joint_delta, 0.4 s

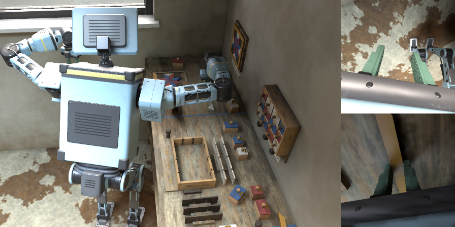R joints 139 77 -110 97 -86 87 4, 471 -498 21, 0 0 -100, 26 -97 0, 21. L joints -35 112 80 122 105 -96 40, 415 319 114, -1 0 -100, -25 -97 1, 49. Torso joints 353. Base. Camera -1088 -492 1211, 73 10 -68, 16 -99 2

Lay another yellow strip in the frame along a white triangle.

R525499528496512551500491 L500499500500500500500500 B500500500
